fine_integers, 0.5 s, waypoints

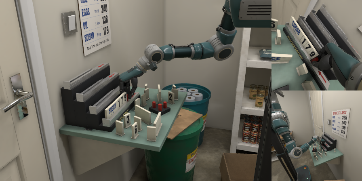R 510 -82 864, 12 3 -99, 90 41 13, 2, tips 16 34 124, 16 58 126, 6 45 63, -10 43 56, -22 42 51. Base. Camera 128 951 1331, 29 -88 -37, -95 -30 -4
51023,-8219,86361,16487,25678,1463,232,1604,3424,12426,1572,5823,12572,635,4488,6307,-1007,4336,5554,-2183,4185,5094,0,0,0

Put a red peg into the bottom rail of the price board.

50861,-8288,85467,16490,25676,1458,0,1756,5245,11793,1917,4016,11869,627,4441,6336,-1041,4284,5564,-2141,4184,5099,7,-1,-3
